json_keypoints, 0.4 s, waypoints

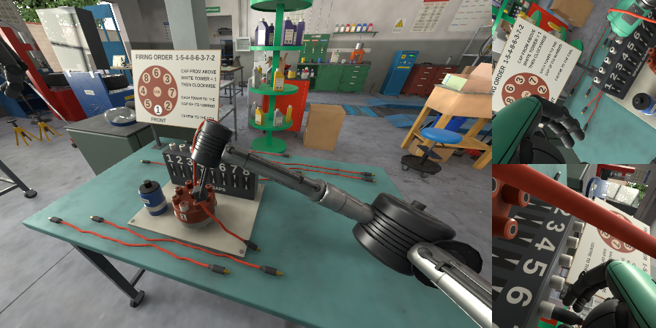R 632 69 992, 76 -42 -50, 50 87 2, 21, tips 17 28 124, 24 64 125, 7 65 125, -10 42 59, -22 41 54. L 460 387 1181, 13 26 -96, -85 53 3, 24, tips 15 -27 124, 24 -66 125, 6 -66 125, -10 -40 66, -22 -39 59. Base. Head 0 22. Camera 191 0 1231, 82 0 -57, 0 -100 0
{"right": {"points": [540.9, 119.7, 1051.6, 621.5, 51.0, 991.5, 642.1, 86.6, 992.5], "thumb": [17.2, 28.2, 124.3], "index": [24.3, 64.1, 125.4], "middle": [7.1, 64.7, 125.0], "ring": [-9.9, 41.9, 59.1], "little": [-21.9, 40.6, 53.5]}, "left": {"points": [443.6, 355.2, 1295.6, 441.0, 398.6, 1181.6, 478.2, 375.2, 1180.3], "thumb": [15.1, -27.0, 124.4], "index": [24.1, -66.0, 125.2], "middle": [5.9, -66.0, 125.4], "ring": [-9.9, -40.2, 65.8], "little": [-21.6, -38.9, 59.2]}, "base": [0.0, 0.0, 0.000], "head": [0.001, 0.385]}

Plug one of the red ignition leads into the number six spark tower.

{"right": {"points": [522.4, 127.9, 1054.9, 603.0, 59.1, 994.9, 623.7, 94.8, 996.0], "thumb": [15.8, 28.0, 124.3], "index": [23.3, 64.3, 125.5], "middle": [6.0, 65.0, 125.0], "ring": [-9.9, 40.8, 64.8], "little": [-21.3, 39.5, 58.8]}, "left": {"points": [443.6, 355.1, 1295.6, 440.8, 398.5, 1181.6, 478.2, 374.9, 1180.3], "thumb": [15.2, -27.1, 124.4], "index": [24.1, -65.9, 125.2], "middle": [5.8, -66.2, 125.4], "ring": [-10.0, -40.3, 65.7], "little": [-21.4, -38.9, 59.1]}}
